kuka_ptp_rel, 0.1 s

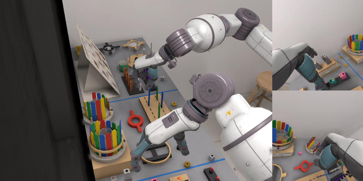R joints -3 114 53 102 71 -79 67, 773 -505 238, 8 -6 -100, 82 -57 9, 6, tips 22 39 153, 24 77 155, 8 54 93. L joints 139 16 -67 78 63 -100 55, 858 -54 331, 0 0 -100, -100 0 0, 119, tips 22 14 152, 30 -130 154, 6 -130 154. Torso joints 273. Base. Camera 1069 451 975, -21 -77 -61, -96 27 -1

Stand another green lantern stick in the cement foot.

R: PTP_REL {A1 1.07, A2 -2.07, A3 0.08, A4 2.57, A5 0.39, A6 0.67, A7 -2.90}
R: GRIP(6.8)
